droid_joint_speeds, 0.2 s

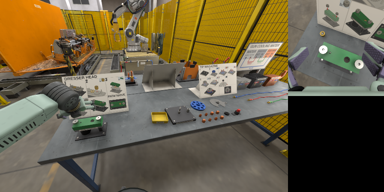R joints -95 110 73 125 96 69 -58, 692 210 168, 59 20 -79, 32 -95 0, 120. Torso joints 606. Base. Camera 241 -23 534, 79 -22 -57, -26 -96 0

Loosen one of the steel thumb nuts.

[-0.06, -0.17, -0.05, -0.12, -0.25, -0.09, 0.73, 0.33, 0.000, 0.000, 0.000, 0.00]
